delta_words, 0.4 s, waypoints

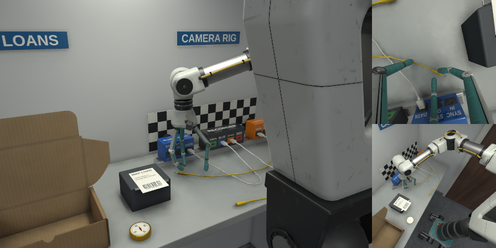R 3 443 840, 4 100 -2, -95 5 31, 57, tips 0 -69 199, 16 9 200, -15 9 199. Base. Camera 481, 0 33 94, 100 -1 0

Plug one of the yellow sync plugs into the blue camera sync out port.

R right 1 down 24 away 2 ccw 5 tipright 1 close 1t500500500i500500500m500500500
